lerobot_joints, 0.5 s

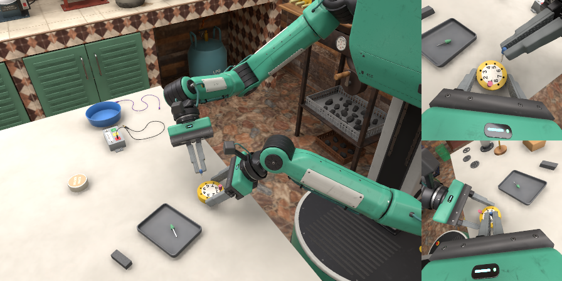R joints 38 30 -26 90 -102 76 -35, 677 -157 75, 24 73 -64, 91 -40 -12, 7. L joints 44 8 -56 89 -150 61 15, 665 -117 18, 52 -52 -68, -71 -71 0, 69. Torso joints 585. Camera 1008 416 686, -42 -66 -62, -82 57 -5
{"right_j1.pos": 38.2, "right_j2.pos": 29.5, "right_j3.pos": -25.8, "right_j4.pos": 90.3, "right_j5.pos": -102.1, "right_j6.pos": 76.5, "right_j7.pos": -35.4, "right_grip.pos": 6, "left_j1.pos": 44.3, "left_j2.pos": 8.4, "left_j3.pos": -56.0, "left_j4.pos": 89.1, "left_j5.pos": -149.8, "left_j6.pos": 60.9, "left_j7.pos": 14.9, "left_grip.pos": 63, "t1.pos": 585.0}

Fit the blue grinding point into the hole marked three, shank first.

{"right_j1.pos": 36.1, "right_j2.pos": 28.8, "right_j3.pos": -26.5, "right_j4.pos": 90.4, "right_j5.pos": -102.9, "right_j6.pos": 72.4, "right_j7.pos": -44.2, "right_grip.pos": 4, "left_j1.pos": 44.3, "left_j2.pos": 8.4, "left_j3.pos": -56.0, "left_j4.pos": 89.1, "left_j5.pos": -149.8, "left_j6.pos": 60.9, "left_j7.pos": 14.9, "left_grip.pos": 59, "t1.pos": 585.0}
